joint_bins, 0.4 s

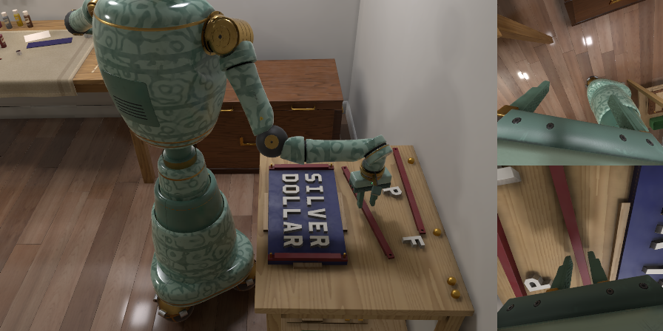R joints -21 31 63 74 72 -111 -67, 76 -685 36, 0 0 -100, -67 74 0, 30. L joints 23 66 -46 108 86 -89 61, 349 383 73, 0 0 -100, 0 -100 0, 110. Torso joints 420. Base. Camera -925 -943 1055, 62 43 -65, 53 -84 -5

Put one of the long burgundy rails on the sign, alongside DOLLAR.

132 128 123 116 119 143 118 69 128 128 128 128 128 128 128 255 128 128 128 128
